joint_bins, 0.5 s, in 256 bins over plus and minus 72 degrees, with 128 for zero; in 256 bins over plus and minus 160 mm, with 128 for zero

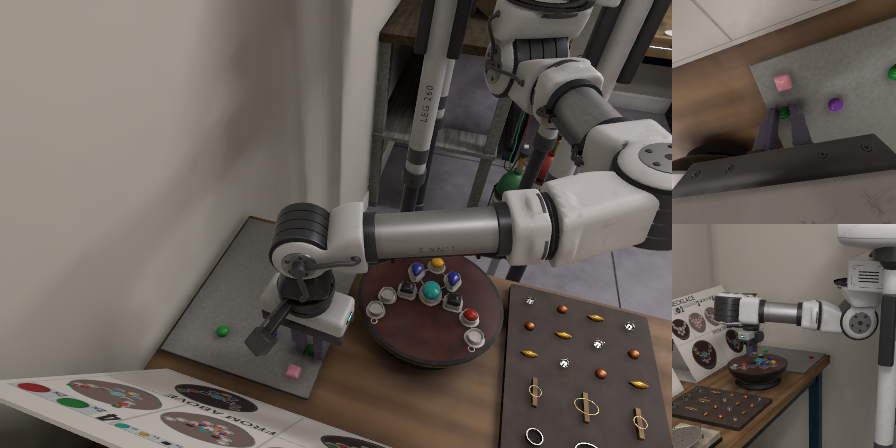R joints -26 95 99 102 86 81 -72, 702 -206 22, 0 0 -100, -6 -100 0, 17. Torso joints 654. Camera 994 -75 590, -67 -22 -71, -32 95 1

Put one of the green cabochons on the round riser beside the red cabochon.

110 138 116 141 117 135 138 31 128
